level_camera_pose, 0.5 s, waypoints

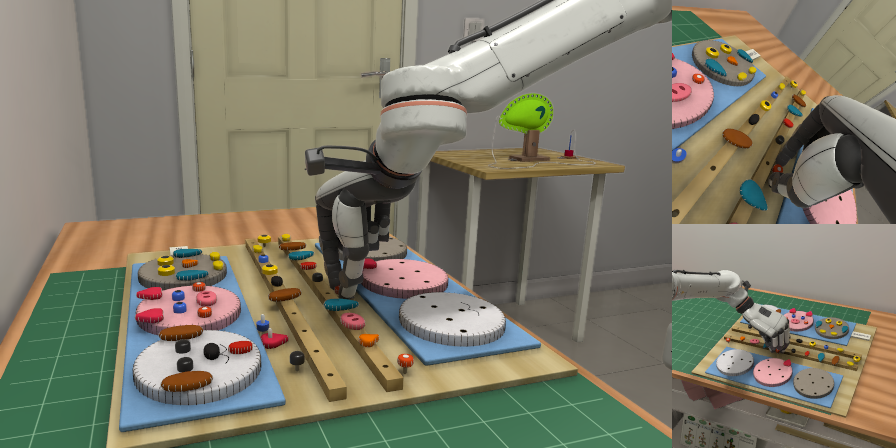R 11 283 735, -3 100 8, -38 -9 92, 1, tips 21 50 177, 23 83 179, 9 61 102, -14 57 90, -30 56 81. Base. Camera 321, 0 26 96, 100 -1 0
R503571434497600508462491592001t500500500i500500500m500500500r500500500l500500500 B500500500

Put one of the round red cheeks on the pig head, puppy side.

R506562434497600508461491592000t501504499i500496499m500501494r500502496l500501496
